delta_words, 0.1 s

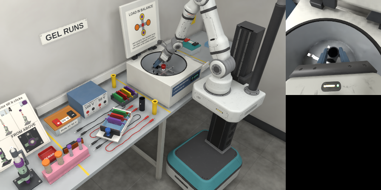R 95 968 1534, -57 80 16, 26 0 96, 37. Base. Camera 1117, 0 63 78, 100 0 0

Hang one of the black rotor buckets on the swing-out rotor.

R down 1 tipaway 0 close 4
